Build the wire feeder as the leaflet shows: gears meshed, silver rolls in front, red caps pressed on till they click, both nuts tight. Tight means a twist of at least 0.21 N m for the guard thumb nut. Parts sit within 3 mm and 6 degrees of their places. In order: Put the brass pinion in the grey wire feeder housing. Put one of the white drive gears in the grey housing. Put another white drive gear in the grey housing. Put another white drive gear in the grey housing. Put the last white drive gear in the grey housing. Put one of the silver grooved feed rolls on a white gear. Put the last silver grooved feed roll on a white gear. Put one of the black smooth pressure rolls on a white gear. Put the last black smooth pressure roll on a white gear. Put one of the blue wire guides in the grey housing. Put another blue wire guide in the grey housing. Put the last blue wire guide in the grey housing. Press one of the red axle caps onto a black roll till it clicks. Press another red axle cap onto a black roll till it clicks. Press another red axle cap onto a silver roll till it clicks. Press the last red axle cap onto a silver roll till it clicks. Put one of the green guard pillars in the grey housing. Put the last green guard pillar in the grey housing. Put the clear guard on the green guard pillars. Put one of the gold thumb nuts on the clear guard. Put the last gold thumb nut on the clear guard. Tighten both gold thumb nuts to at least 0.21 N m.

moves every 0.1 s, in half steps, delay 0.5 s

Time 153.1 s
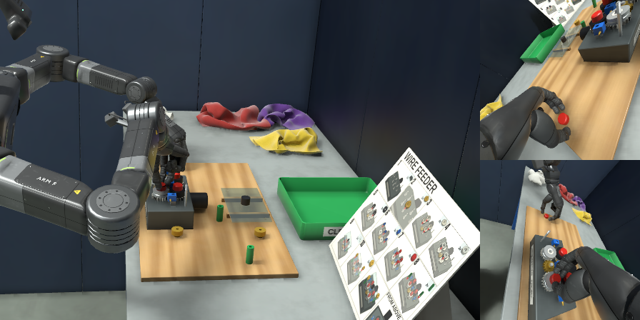C522 R463661611501600500540499592013t515533623i524562625m506561625r490540559l479540553e451636514 L461681690500600500408500540035t515478624i524428626m506428625r490460566l479461559e368624731

Lm500501500
Rt504525489i497487495m499485493r500501499 Lm500501500
R498498498 Lm500499500
Lm500499500
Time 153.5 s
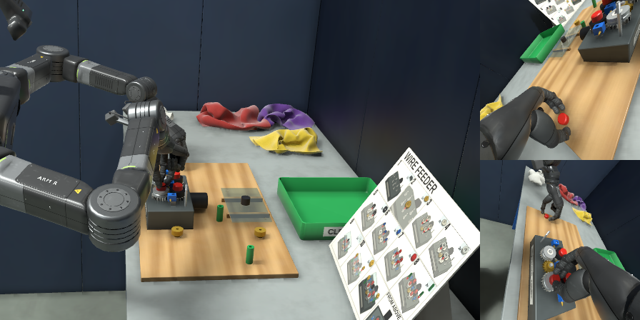C522 R464660612500600500540500592006t515538622i524557624m506560625r490541557l478541552e451636515 L461681690500600499408500540035t515478624i524429625m506428625r490460566l479461559e368624731

hold
Li500499500
R498498498500500500500
hold
hold
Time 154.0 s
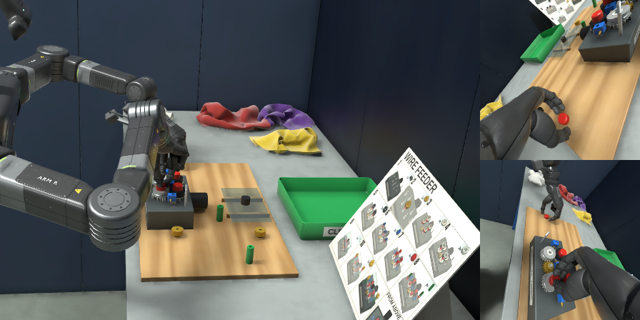C522 R463660612500600500539500592005t514538623i523557625m505559626r490542556l478542551e451636515 L461681690500600499408500539035t515478624i524429625m506429625r490460566l479461559e368624731

hold
Rr500501500 Lt500499500i500502500m500502500
Rt503518492i499492496m500490494r500500501l500499501 Lt500496500i500505500m500505500
Rt502501499i500503500m501501498r500498506l501499504 Li500505500
Rt501488502i501512501m501510500r500498505l501498507 Li500505500m500505500
Rt501484502i501513501m501511500r500498507l501499504 Lt499497501i500505500m500505500
Rt500482502i500511500 Li500505500m500505500
Rt500491501i500504500r500500504l500500502 Lt500496500i500505500m500505500
Rt500498500r500500502 Lt500494500i500506500m500505500
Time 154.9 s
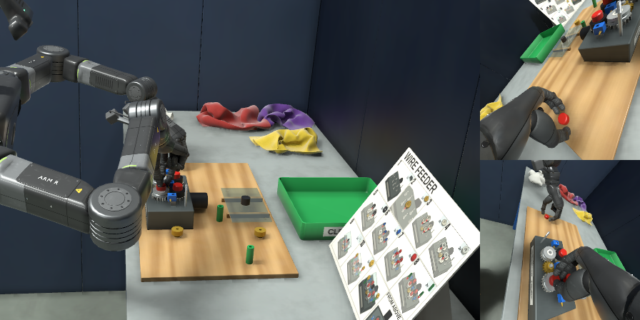C522 R463660612500600499539501592005t514538623i523557624m505559626r490543557l478541552e451636515 L461681690500600500408500540030t516476624i524431625m506431625r490460566l479461559e368624731

Rt500502500 Lt500498500i500506500m500505500
Ri500499500l500500501 Lt500495499i500502499m500502499
Lt501488497i499504498m500504498r500499498l500500498
Lt501481494i498506497m499506496r500500497
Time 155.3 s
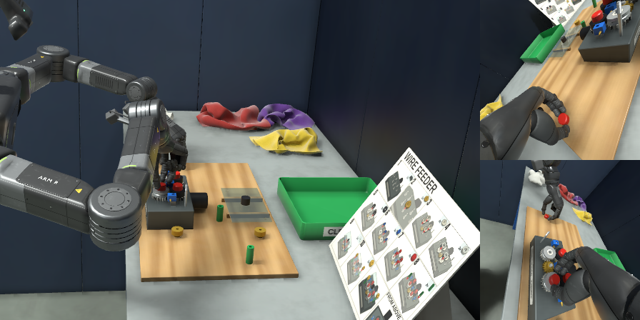C522 R463660612500600499539501592033t515522624i524571625m506570626r490540564l479540557e451636515 L461681690500600500408500540021t515473625i524437626m506437625r490460566l479461559e368624731

R498496498 Lt502481494i498508497m499507496l501500497
R498486498 L498480498500502500500t501481494i498510497m500509496r500500497
R503472497502498500500t500502500i500498500m500497500 L499458496500506500500r500500497l501499498
R521458496502496500500t500504499i500499500m500497499 L499432487500510498500m500509497l500500498
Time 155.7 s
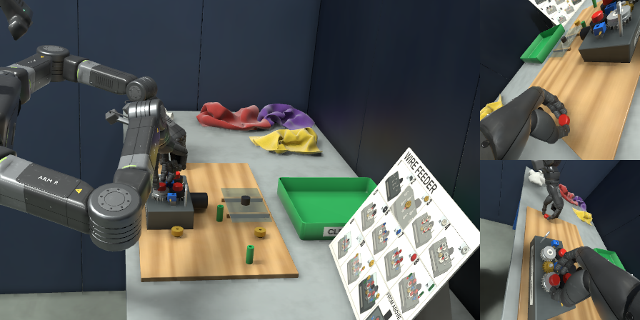C522 R463660612500600499539501592033t515523624i524571625m506571626r490540566l478540559e451636515 L461681690500600500408500539018t515473625i524440626m506440626r490460566l479461559e368624731

R544452495500492500500t500501500m500498500 L499418477500512500500r500500497l500500498
R571460495500492500500t500504499i500498500m500498499 L499406457500512500500
R589478494500492500500t500500501i500499500m500500501 L497408438500512500500r499500497l500499498
R597500494500492500500t500503500i500498500m500498500 L495420417502512500500
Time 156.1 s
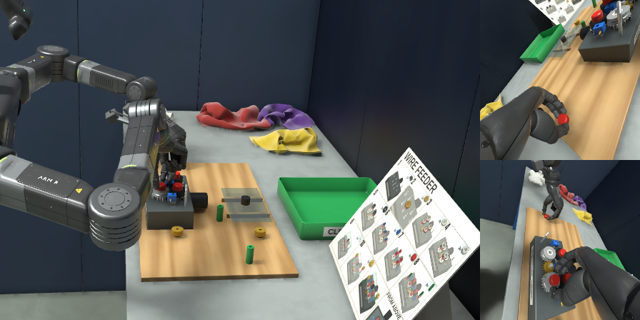C522 R463658612500600500539501592032t515523624i524570625m506571626r490540566l478540559e451635515 L461679690500600500409500540016t515470624i524439626m506439625r491460562l479460556e368623731

R595514496500490498500t500498500i500501500m500501500 L496432405500512500500e550468484
R589534494500492498500 L496446395500512500500r500499498l500499498e556462479
R579552494500492498500t500498500i500501500 L495460389500512500500
R556558496500492498500 L494474386500512500500
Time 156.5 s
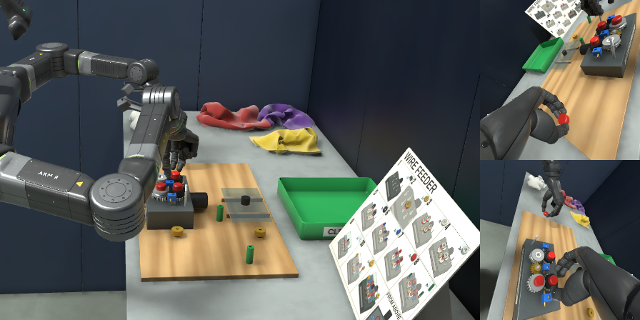C522 R474651611499600500535501594026t515527624i524568625m506568625r490540566l478540559e453631518 L461662684500600499412500548016t515470624i524439626m506439625r491460559l479460554e372620730

R533564497500492498500 L492488382500512502500r500498499
R515552499502494498500 L494502384500512500500
R505540497500496498500 L494516386500512500500e571482456
R500522498500498498500e500508498 L494532405498512500500
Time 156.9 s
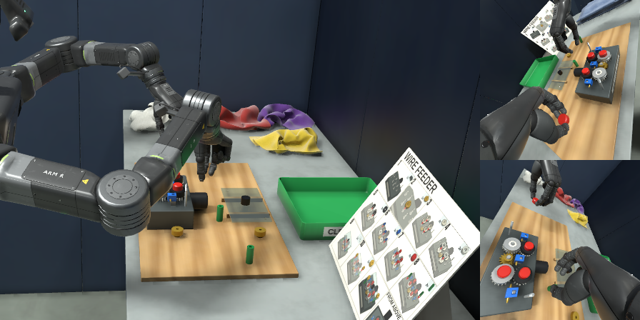C522 R494655611499600500529501596028t515526624i524568625m506568625r490540566l478540559e454633524 L461650665500600500416500555016t515470624i524439626m506439625r490459557l478459552e383613726

L495540429498510500500
L497544458498510500500
L498540481500508500500
L499524496
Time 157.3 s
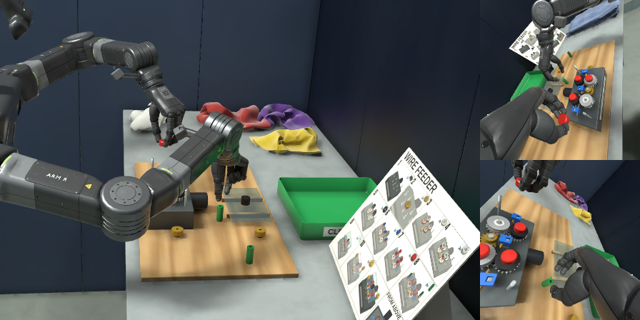C522 R500667611499600500524500597028t515525624i524569625m506569625r490540566l478540559e453639526 L461648642500600500421500562016t515470624i524439626m506439625r490458556l478458551e398609718

L498510500500502498500
hold
hold
hold
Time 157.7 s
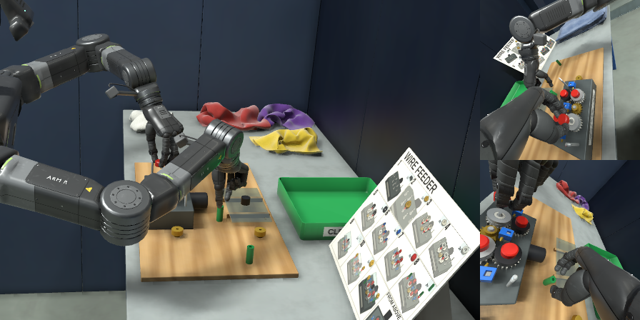C522 R500669611500600500523500597028t515525624i524569625m506569625r490540566l478540559e453639526 L460657629499600500426500568016t515470624i524439626m506439625r490458556l478458551e404611714

hold
hold
R498498500
hold
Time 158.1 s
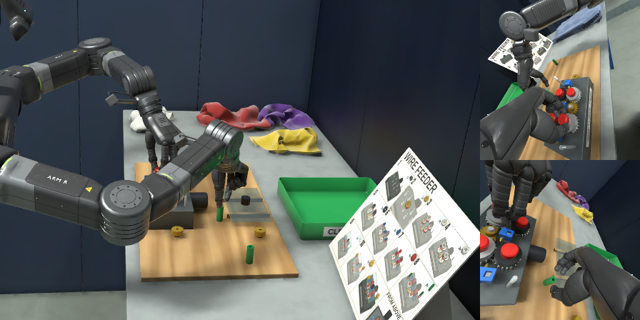C522 R500669611500600500523500597028t515525624i524569625m506569625r490540566l478540559e453639526 L460659629500600500427500569016t515470624i524439626m506439625r490458556l478458551e404612714

hold
R498500500 L498498500
R496504501
R496508501
R496510499 L498502500
R498510498 L498506500
R498512498 L498508500
R498510500 L498508500
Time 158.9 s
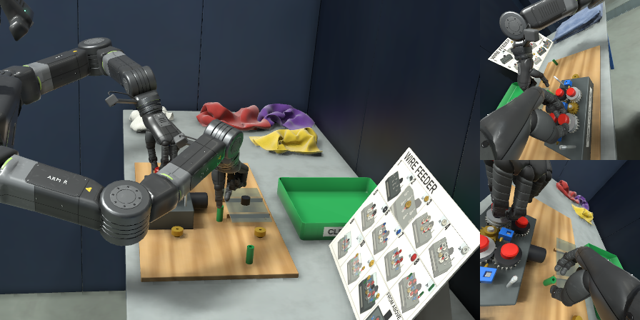C522 R500670611500600500523500597028t515525624i524569625m506569625r490540566l478540559e453639526 L460659629500600500427500569016t515470624i524439626m506439625r490458556l478458551e404612714

R498510500 L498506500
R498508500
R498510500
hold
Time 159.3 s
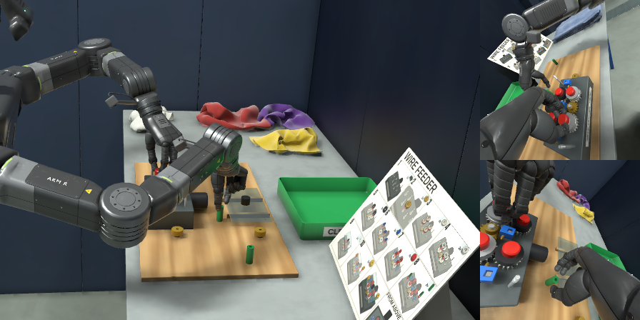C522 R500672611500600500523500597028t515525624i524569625m506569625r490540566l478540559e453640526 L460661629500600500427500569016t515470624i524439626m506439625r490458556l478458551e404613715

hold
R498498498
hold
Lt502483495m499510495
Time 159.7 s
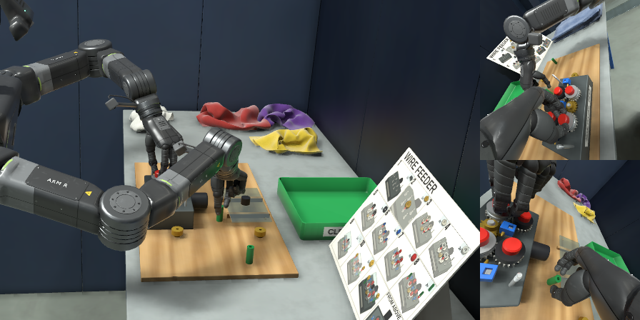C522 R500675611500600500523500597028t515525624i524569625m506569625r490540566l478540559e453642526 L460662629500600500427500569016t515470624i524439626m506439626r490458556l478458551e404613715

R498498500 Lt501490497i499506498m500506497
Lt500498500i500501500m500501500
Lt500501500i500499500m500499500
Lt500501500i500498500m500498500
Lt500501500i500498500m500498500
Lt500502500i500497500m500497500
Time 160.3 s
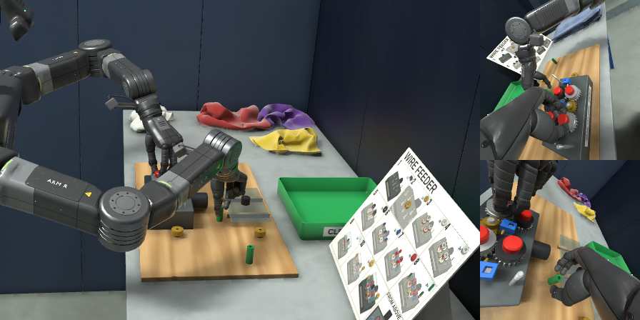C522 R500675611500600500523500597028t515525624i524569625m506569625r490540566l478540559e453642525 L460662629500600500427500569016t515471624i524439626m506440625r490458556l478458551e404613715

Lt500502500m500497500
Li500497500m500497500r500501501l500501501
Lt500499500r500503503
Lr500502506l501502505
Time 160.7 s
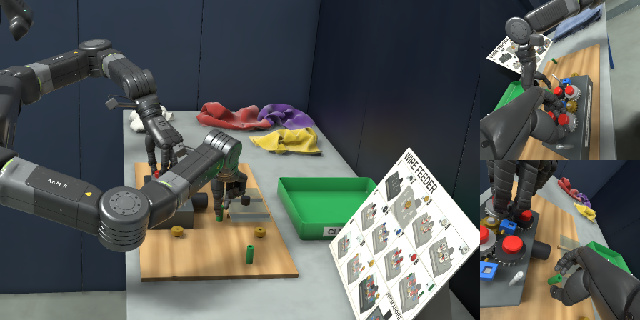C522 R500675611500600500523500597028t515525624i524569625m506569625r490540566l478540559e453642525 L460662629500600500427500569021t515473625i524437626m506437625r490458556l478458551e404613715

Ll501501504
L500494500l501502504
L500492500t500494500i500507500m500505500r500500505l500501505
Lm500506500l500500504
L498496500t500494500i500508500m500506500
